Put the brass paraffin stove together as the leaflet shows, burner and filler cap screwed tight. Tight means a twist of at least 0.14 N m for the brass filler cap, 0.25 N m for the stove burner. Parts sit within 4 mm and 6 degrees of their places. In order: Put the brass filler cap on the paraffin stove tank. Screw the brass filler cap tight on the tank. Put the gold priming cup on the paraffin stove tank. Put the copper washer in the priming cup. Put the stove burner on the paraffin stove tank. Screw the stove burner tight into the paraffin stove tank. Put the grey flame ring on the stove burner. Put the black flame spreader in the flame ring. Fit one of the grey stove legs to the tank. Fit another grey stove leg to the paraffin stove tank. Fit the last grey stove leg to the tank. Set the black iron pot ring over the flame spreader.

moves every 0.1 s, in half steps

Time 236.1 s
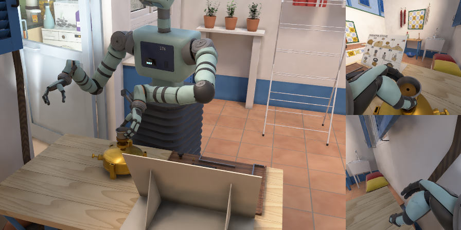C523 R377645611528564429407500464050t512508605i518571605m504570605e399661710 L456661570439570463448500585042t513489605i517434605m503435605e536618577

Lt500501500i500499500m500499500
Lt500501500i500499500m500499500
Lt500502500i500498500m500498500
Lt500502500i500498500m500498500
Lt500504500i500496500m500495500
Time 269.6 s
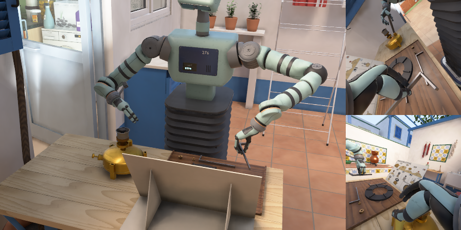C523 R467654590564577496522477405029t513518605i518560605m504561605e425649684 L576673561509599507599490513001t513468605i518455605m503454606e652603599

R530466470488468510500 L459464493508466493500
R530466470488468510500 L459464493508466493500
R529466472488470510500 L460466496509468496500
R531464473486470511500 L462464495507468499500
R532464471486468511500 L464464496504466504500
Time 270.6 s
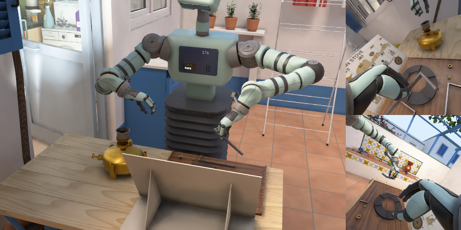C523 R483638572544589511576469443029t513518605i518560605m504561605e426636645 L555656557491598520574493567001t513468605i518455605m503454606e644598590

R533470470486468511500 L468468497499468515500
R535470470488468510500 L466468496499466515500
R534470472488470510500 L466468496501466516500
R532470471486470511500 L465468498501468516500
R532470471486470511500 L467468499501468516500
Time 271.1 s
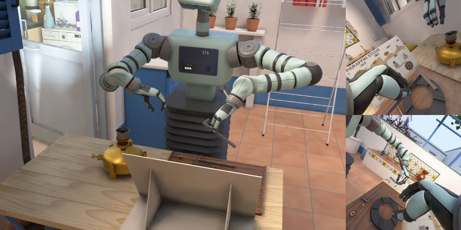C523 R492631563531594512592473472029t513518605i518560605m504561605e434626627 L545648556472595515550501587001t513468605i518455605m503454606e642599588

R532470471488470512500 L467472499503470517500
R534468472488468512500 L465480498502472519500
R534470472486468511500 L465486498502474523500
R531472473487472509500 L465494498502476528500
R527474478489476508500 L465498498501478530500
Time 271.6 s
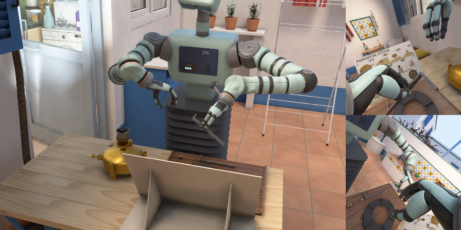C523 R500624555519598509598481503029t513518605i518560605m504561605e447612613 L535644554449586508526507596001t513468605i518455605m503455605e637606586

R519480485492482507500 L463500497501480530500
R511486492493488505500 L463500497501480530500
R505490498496494503500 L462500499503480530500e475554501
L462500499503482530500e473556505
L464500500505484531500
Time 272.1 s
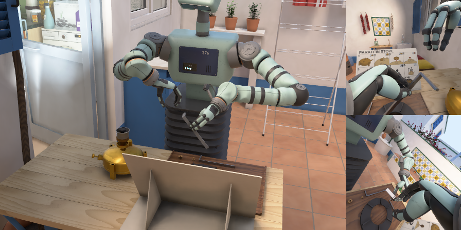C523 R502622552515599507598484512029t513518605i518560605m504561605e453607609 L524644553426568499506508600001t513468605i518455605m503455605e632621587

L465500498505486531500
L465502498504488533500
L465502498505490534500
L466500496505490534500
L465500498505490534500e464560527
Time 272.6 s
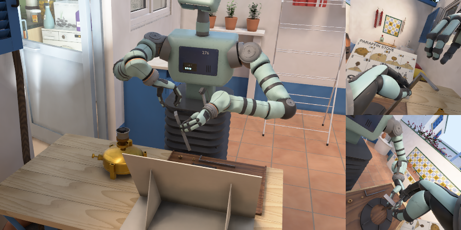C523 R502622552515599507598484511029t513518605i518560605m504561605e453607609 L514645551409542494494501600001t513468605i518455605m503455605e624639592

L467502499505490534500e463556529
L471502499505490530500e463552530
L479500501503494521500
L486498502502496514500
L493496501
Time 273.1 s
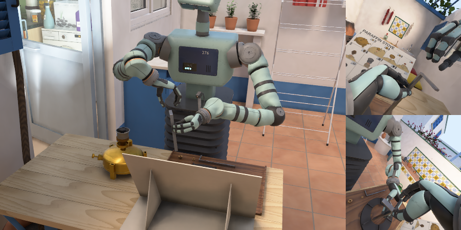C523 R502622553515599507598484511029t513518605i518560605m504561605e453607609 L508645551403523489488495599001t513468605i518455605m503455605e616650599

hold
Lt502488496i499506498
hold
hold
hold
hold
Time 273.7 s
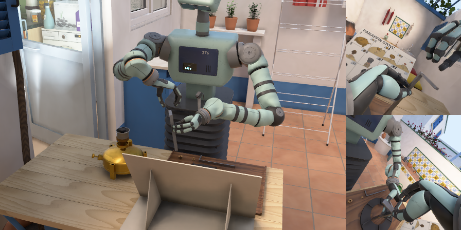C523 R502622553515599507598484511029t513518605i518560605m504561605e453607609 L508645551403523489488495599001t513468605i518455606m503455605e616651600

R498498504 L498496504
hold
hold
hold
R501504503t500502500i500499500m500499500
R501516503501502498500t500506499i500496500m500498500
